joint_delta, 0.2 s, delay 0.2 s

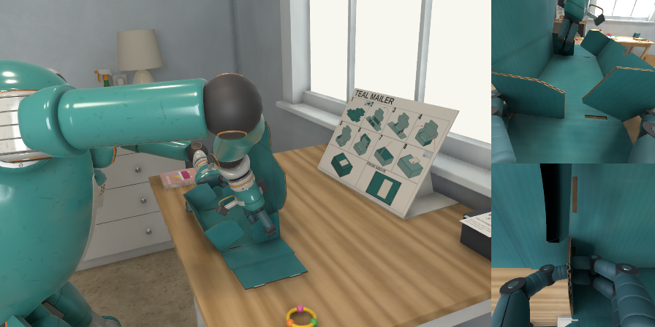R joints 105 54 -105 112 60 -58 2, 501 -127 25, 34 1 -94, -4 100 0, 0, tips 0 -11 127, 12 5 129, -12 5 130. L joints 42 52 -40 92 124 -50 5, 454 89 20, 3 -92 -38, -100 -3 -1, 126, tips 0 94 132, 12 -96 134, -12 -92 135. Torso joints 434. Base. Camera 179 -933 524, 31 89 -34, 93 -35 -7

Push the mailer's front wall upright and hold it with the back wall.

R495496497494500503497500t500510494i500493496m500489495 L515496495488503492518500t500482510i500517508m500519508 B500500500
